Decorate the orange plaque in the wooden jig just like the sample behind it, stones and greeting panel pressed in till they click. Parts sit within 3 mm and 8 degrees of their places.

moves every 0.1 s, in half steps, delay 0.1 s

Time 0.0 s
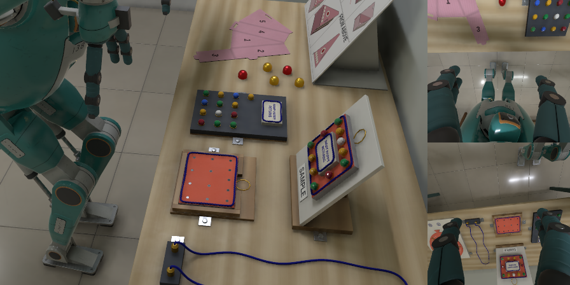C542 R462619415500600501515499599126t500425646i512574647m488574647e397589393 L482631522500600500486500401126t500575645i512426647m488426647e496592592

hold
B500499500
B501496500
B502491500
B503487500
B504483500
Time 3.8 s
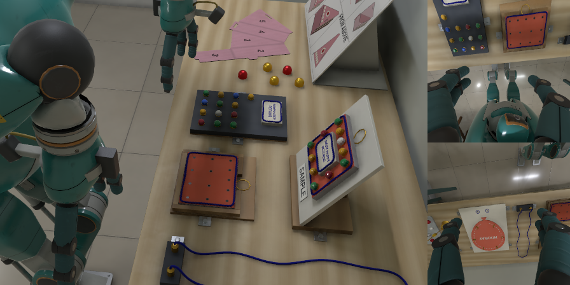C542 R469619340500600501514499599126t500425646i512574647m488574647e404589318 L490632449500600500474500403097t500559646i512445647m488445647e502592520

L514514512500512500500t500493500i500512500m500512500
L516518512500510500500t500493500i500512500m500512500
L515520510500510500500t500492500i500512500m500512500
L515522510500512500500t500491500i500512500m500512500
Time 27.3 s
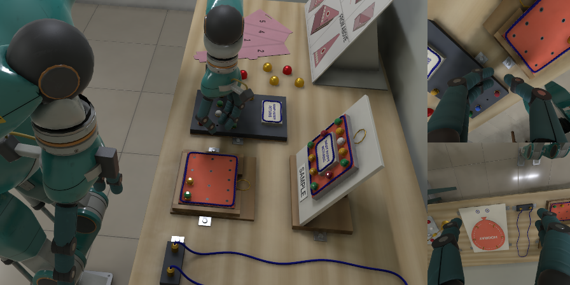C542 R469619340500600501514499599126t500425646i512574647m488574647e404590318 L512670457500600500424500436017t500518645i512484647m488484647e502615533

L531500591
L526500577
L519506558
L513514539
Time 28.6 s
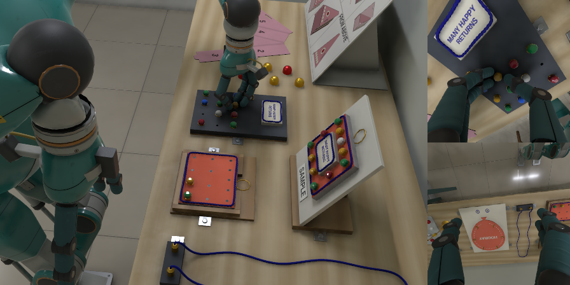C542 R469619340500600501514499599126t500425646i512574647m488574647e404590318 L519676480500600500423500436017t500518645i512484647m488484647e495617550

Li500505500
Lt500495500i500500499m500505500
Lt500501500i500499500m500505500
Lt500501500m500505500
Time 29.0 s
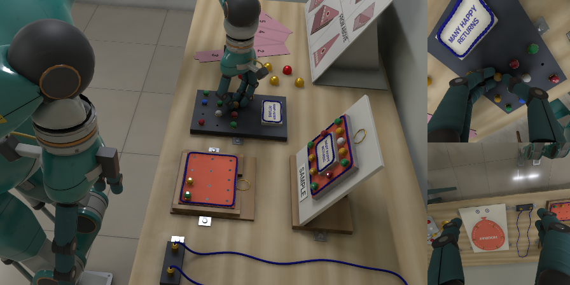C542 R469619340500600501514499599126t500425646i512574647m488574647e404590318 L520676480501600500424501436008t500513645i512486647m488489647e495617550

Lt500498499i500502500m500502499
Lm500500499
hold
hold
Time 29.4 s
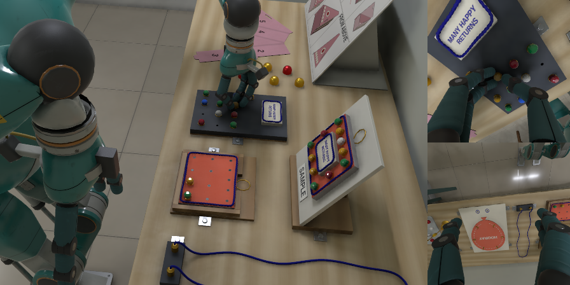C542 R469619340500600501514499599126t500425646i512574647m488574647e404590318 L519676480500600500423501436007t500513645i512486647m488490646e495617549

hold
L500500500
L500494500
L500484500m500502500
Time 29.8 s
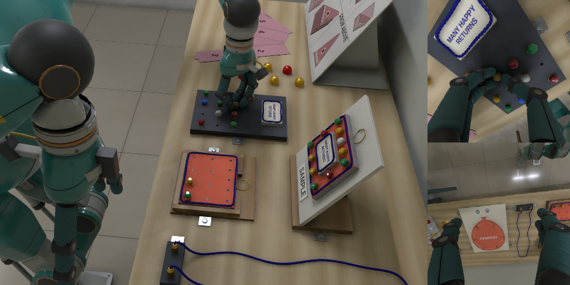C542 R469619340500600501514499599126t500425646i512574647m488574647e404590318 L519676480500600500423500436007t500512645i512487646m488489646e495617549

L500476500
L500472500
L500472500m500502499
L500482500
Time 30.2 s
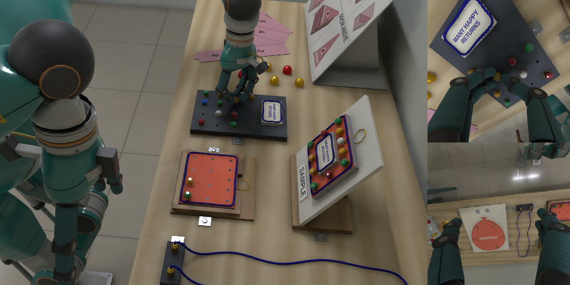C542 R469619340500600501514499599126t500425646i512574647m488574647e404590318 L519671480500600500423500436006t500512645i512487647m488490647e495614550

L500492500
Li500502500
hold
L500500496e500494500
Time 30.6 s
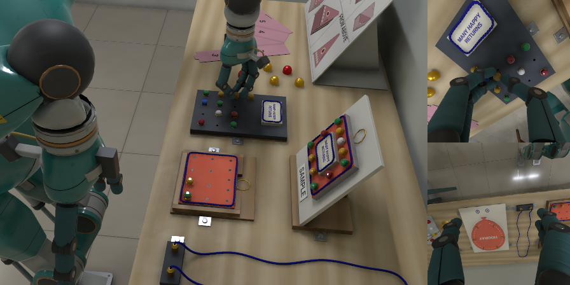C542 R469619340500600501514499599126t500425646i512574647m488574647e404590318 L519669480500600500423500436006t500512645i512487647m488490646e495614549

L492500481i500501499e506494487
L483498460
L472500435
L464500418
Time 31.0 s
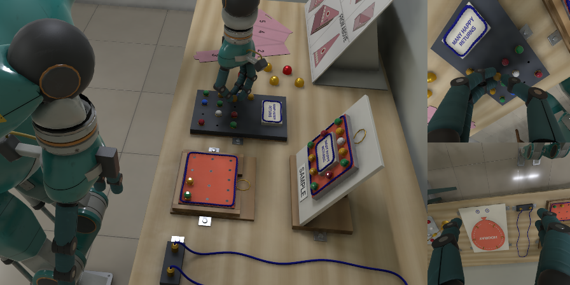C542 R469619340500600501514499599126t500425646i512574647m488574647e404589318 L517669475500600500423500436006t500512645i512488646m488490646e497613546

L461500410
L460500408
L460500408
L461500410
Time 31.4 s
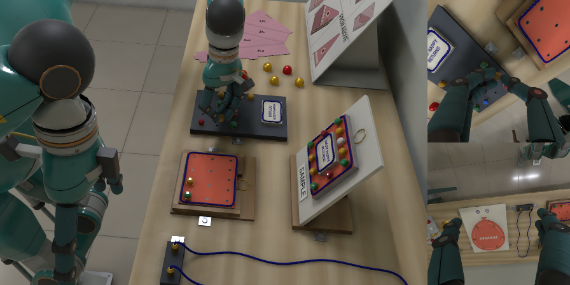C542 R469619340500600501514499599126t500425646i512574647m488574647e404589318 L508669454500600500423500436006t500512645i512488646m488490646e504615525

L461500410
L461500412
L466500424
L472500439498500500500
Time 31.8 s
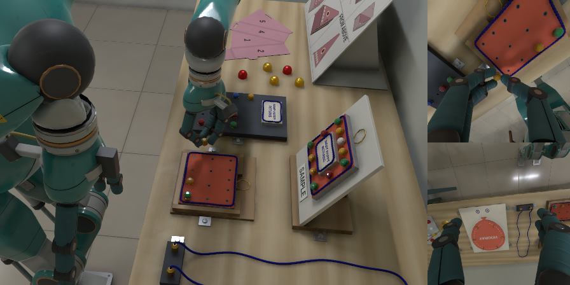C542 R469619340500600501514499599126t500425646i512574647m488574647e404589318 L500669434500600501423500436006t500512645i512488646m488490646e505616506

L480504456
L489510475
L495516489
L500522498
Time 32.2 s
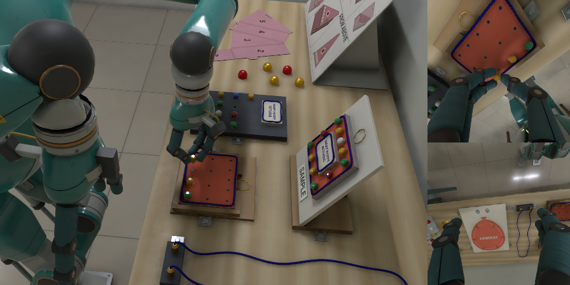C542 R469619340500600501514499599126t500425646i512574647m488574647e404589318 L497670426500600500424500436006t500512645i512488646m488490646e504616500

L500516500
hold
hold
hold
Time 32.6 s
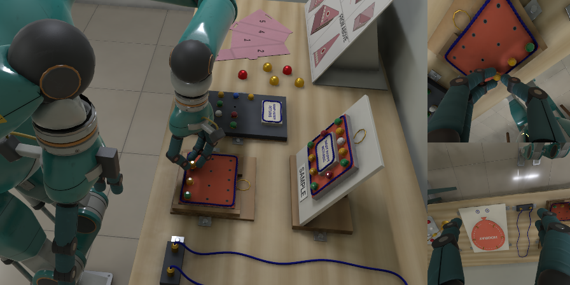C542 R469619340500600501514499599126t500425646i512574647m488574647e404589318 L496673426500600500424500436006t500512645i512488646m488490646e504618499

L500502500
L502504500
L502510500
L500512500
L500510500
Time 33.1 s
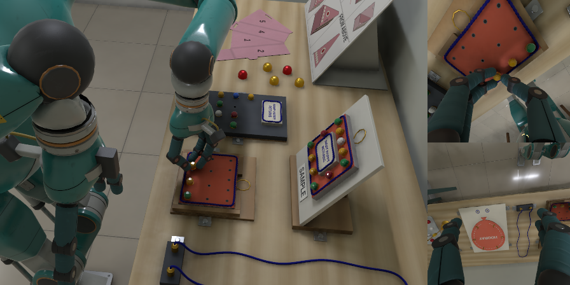C542 R469619340500600501514499599126t500425646i512574647m488574647e404589318 L497674426500600500424500436006t500512645i512488646m488490646e504619499

hold
hold
Lt500499500m500501500
Lt500501500i500501500m500501500
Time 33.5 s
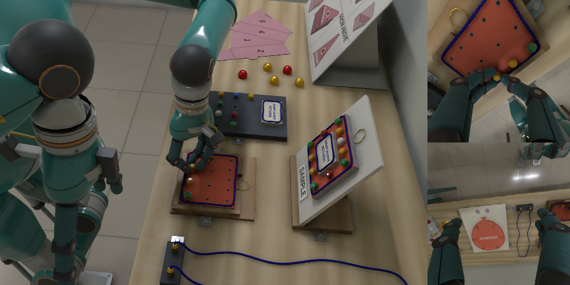C542 R469619340500600501514499599126t500425646i512574647m488574647e404589318 L497675426500600500424500436005t500512645i512488646m488490646e504619499

Lt500502500i500498500m500498500
Lt500503500i500497500m500497500
Lt500504500i500496500m500496500
L500500500
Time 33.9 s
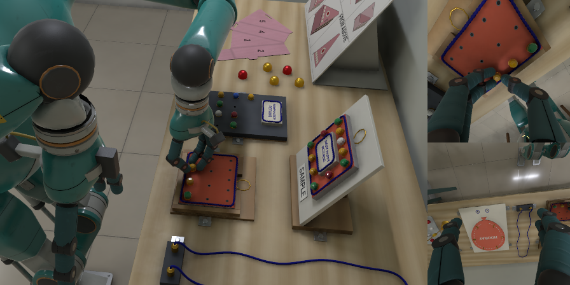C542 R469619340500600501514499599126t500425646i512574647m488574647e404589318 L497675426500600500424500436008t500513644i512486646m488488646e504619500

Lt500504501i500499500
hold
L500492500t500503501
L500480500
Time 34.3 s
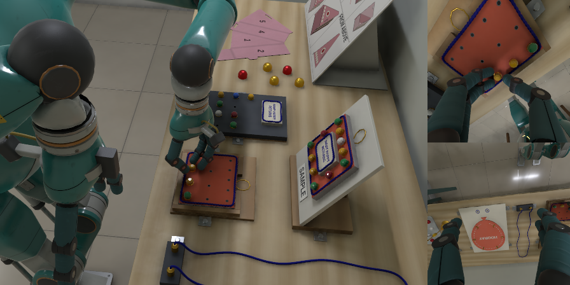C542 R469619340500600501514499599126t500425646i512574647m488574647e404589318 L497675426500600500424500436014t500516645i512484646m488486646e504619500

L509478507495500507500m500498500
L525488519486500518500
L529502525484500520500m500498500
L518514514
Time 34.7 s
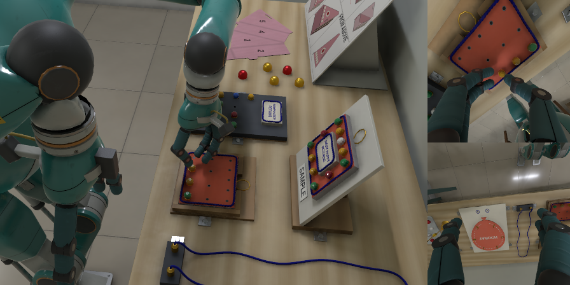C542 R469619340500600501514499599126t500425646i512574647m488574647e404589318 L500671428492599493424490436016t500518645i512484646m488485646e505619504

L504528501
L498542498500500500500e498516502
L500550500
L504548503t500504503
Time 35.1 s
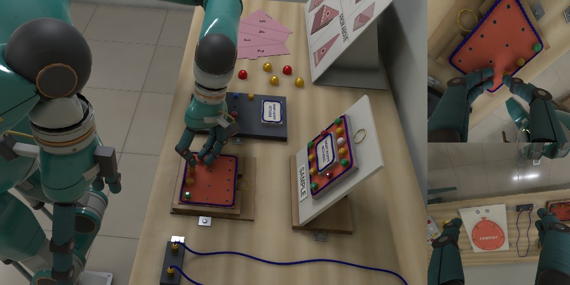C542 R468619340500600501514499599126t500425646i512574647m488574647e404589318 L500674429489599489424484437013t500514642i512484646m488484647e505622508

Lt500505505
L506502497500500500500t500509506i500498500m500498500
L504502498500500500500t500510506
Lt500509504m500498500
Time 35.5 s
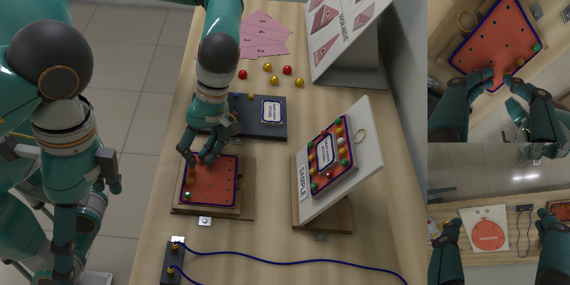C542 R469619340500600501514499599126t500425646i512574647m488574647e404590318 L501674428487598488424482437018t500518645i512483646m488483647e505622509

Lt500502501
Li500499500
L500500500505500495500t500495499i500501500m500502500
L500490502511500489500t500494498
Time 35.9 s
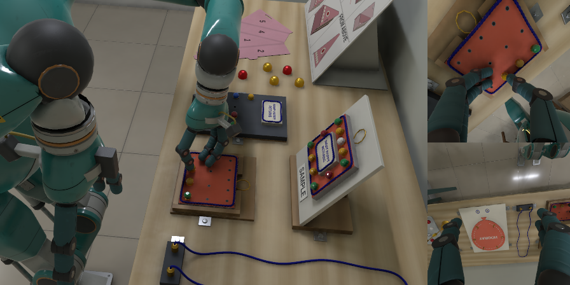C542 R469619340500600501514499599126t500425646i512574647m488574647e404590318 L500674428488599488424483437023t500522647i512482646m488482647e505622509

L500482502514498484500
L500480502516498482500t500498499
L503484510514500486500
L513492527507500493500
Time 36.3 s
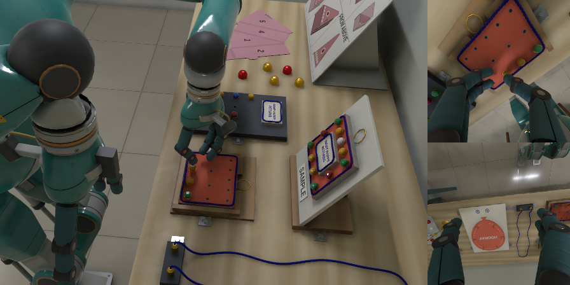C542 R469619340500600501514499599126t500425646i512574647m488574647e404589318 L501671429499600499423498436016t500517645i512483646m488484646e505617504

L526498549
L537500570
L545500583
L547500589
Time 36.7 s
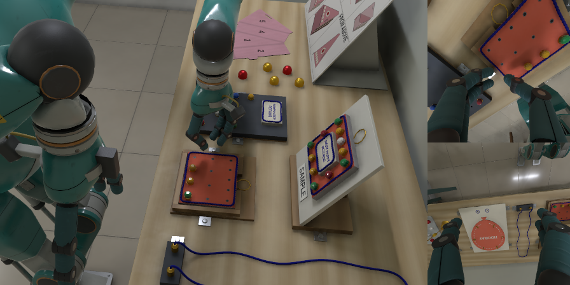C542 R469619340500600501514499599126t500425646i512574647m488574647e404589318 L509670444501600500424501436017t500517645i512483646m488484646e505615517

L545500583
L537500570
L527504551
L518512534
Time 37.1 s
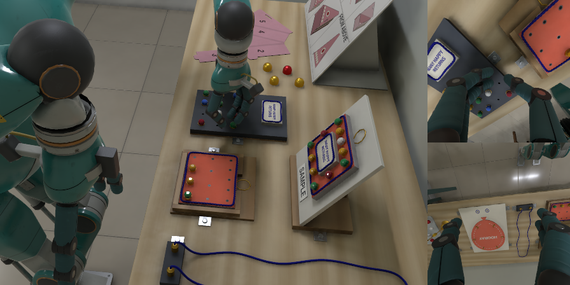C542 R469619340500600501514499599126t500425646i512574647m488574647e404589318 L516670459501600500423501436017t500517645i512483646m488484646e502615532

L510520519
L505526507
L502526502
L500520500
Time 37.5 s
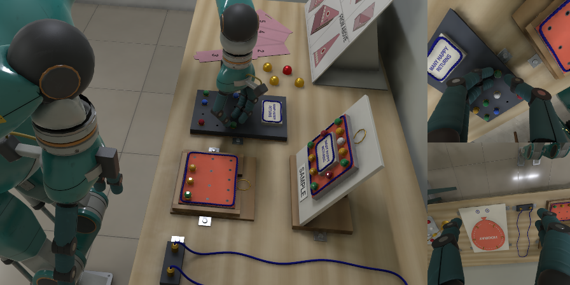C542 R469619340500600501514499599126t500425646i512574647m488574647e404589318 L518674462501600500423501436017t500517645i512483646m488484646e502617534

L500512498
L500506498
hold
Lm500499500
Lt500501501
Lt500496500i500504500m500504500
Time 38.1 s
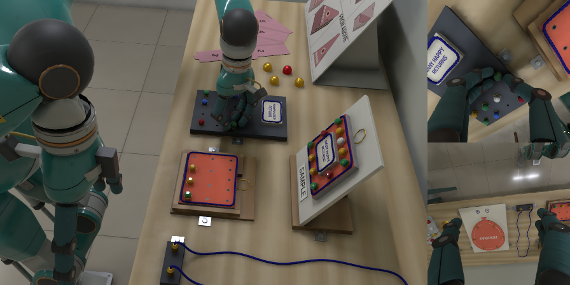C542 R469619340500600501514499599126t500425646i512574647m488574647e404589318 L518676462501600500423501436016t500517645i512483646m488484646e502618534

hold
L500506500i500504500
Lt500496500i500505500m500505500
hold
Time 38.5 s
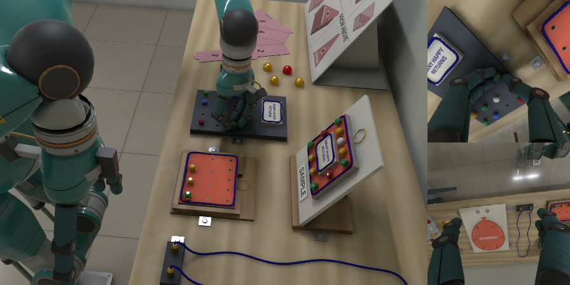C542 R469619340500600501514499599126t500425646i512574647m488574647e404589318 L518676461501600500423501436010t500514645i512487646m488487646e502618534

Lt500496500i500505500m500504500
Lt500501500i500502500m500505500
Lt500499500m500501500
Lt500498499i500501499
hold
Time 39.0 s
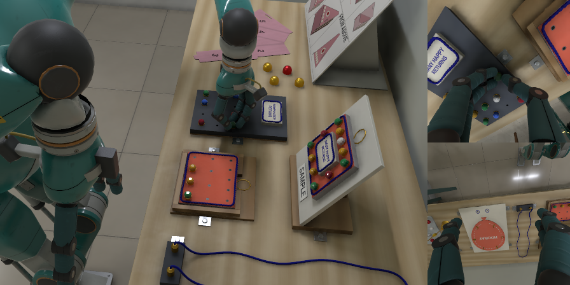C542 R469619340500600501514499599126t500425646i512574647m488574647e404589318 L518676461501600500423501436006t500514645i512490647m488491647e502618534

hold
hold
L500502502
L500496502
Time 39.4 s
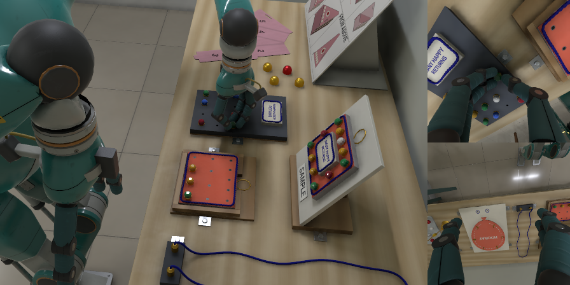C542 R469619340500600501514499599126t500425646i512574647m488574647e404589318 L518676461501600500423501436006t500513645i512489646m488490646e502618534

L500488500
L500478500
L500472500
L500470500m500501499
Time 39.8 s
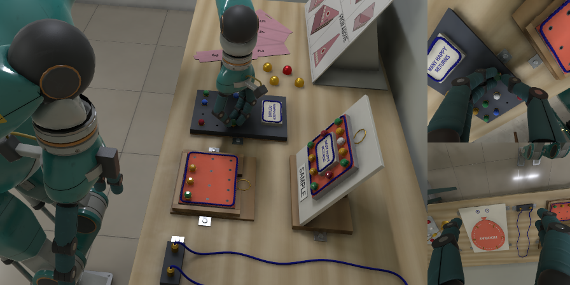C542 R469619340500600501514499599126t500425646i512574647m488574647e404589318 L518674462501600500424501436006t500513645i512489646m488490647e502617534

L500480500
hold
hold
L490498485
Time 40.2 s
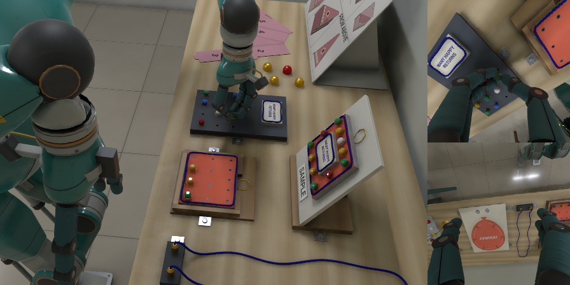C542 R469619340500600501514499599126t500425646i512574647m488574647e404589318 L518669462501600500423501436006t500513645i512489646m488490646e502615534

L476496467
L459496447
L450498436e512496438
L445500430e510496434
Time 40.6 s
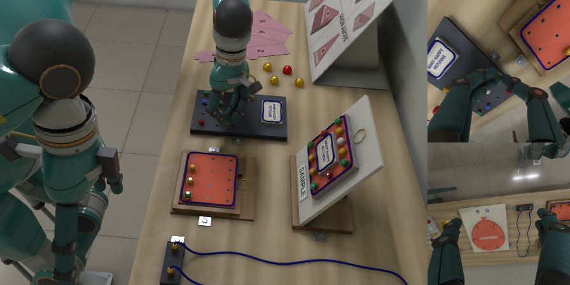C542 R469619340500600501514499599126t500425646i512574647m488574647e404589318 L513669455501600500424501436006t500513645i512489646m488490646e503615528

L445500430
L452500439
L462502452
L474504467
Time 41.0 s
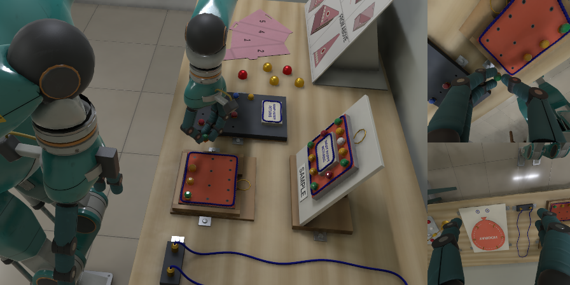C542 R469619340500600501514499599126t500425646i512574647m488574647e404589318 L501669440501600501424501436006t500513645i512489646m488490646e505615514

L483510480
L493518491
L498522498
L500514500
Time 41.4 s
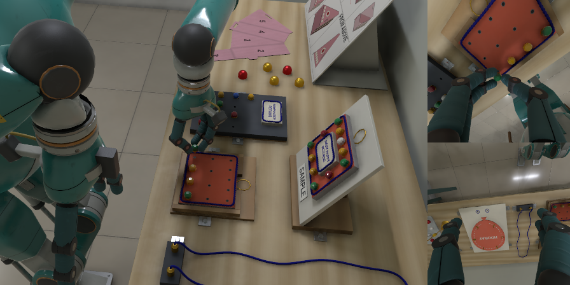C542 R469619340500600501514499599126t500425646i512574647m488574647e404589318 L497671435501600501424501436006t500513645i512489646m488490646e505616508

hold
hold
L500502500
L500506500
L500512500
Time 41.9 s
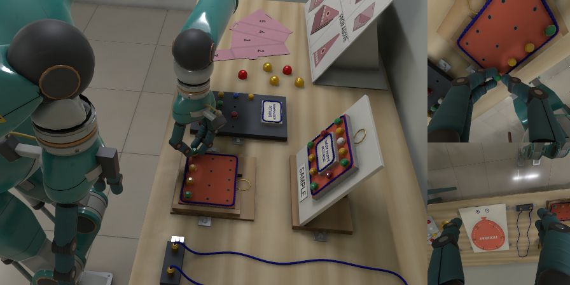C542 R469619340500600501514499599126t500425646i512574647m488574647e404589318 L497673435501600500424501436006t500513645i512489646m488490646e505617508

L500514500
L500510500
hold
hold
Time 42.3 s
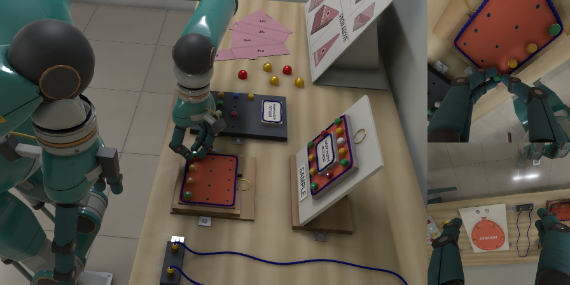C542 R469619340500600501514499599126t500425646i512574647m488574647e404589318 L497675435501600500424501436006t500512645i512489646m488490646e505618508

Lt500499500i500501500m500501500
Lt500501500i500501500m500501500
Lt500502500i500498500m500498500
Lt500503500i500497500m500497500
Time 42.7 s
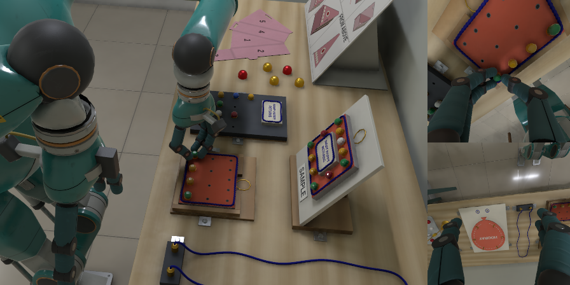C542 R469619340500600501514499599126t500425646i512574647m488574647e404589318 L497675435501600500424501436006t500512645i512489647m488490646e505618508

Lt500504500i500496500m500495500
hold
Lt500504501
Lt500504501m500497501
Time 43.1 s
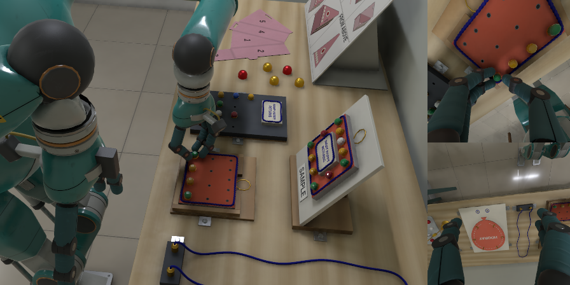C542 R469619340500600501514499599126t500425646i512574647m488574647e404589318 L497675435501600500424501436012t500515644i512485647m488486646e505618508

L500494500
L500480500t500504501m500497501
L511476507495500507500t500501501i500499500
L527488521486500518500t500499500m500499500
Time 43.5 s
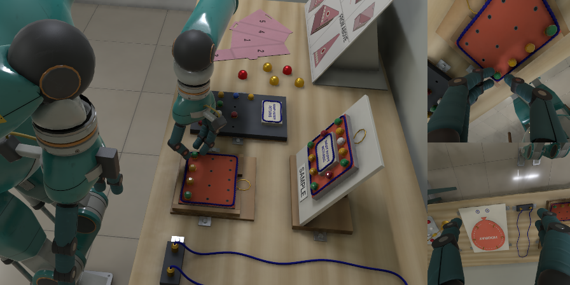C542 R469619340500600501514499599126t500425646i512574647m488574647e404589318 L498672435499600499423498436017t500519645i512485647m488484647e505617510

L529502525484500520500t500499500
L516514512i500499500
L502526502
L498540498500500500500
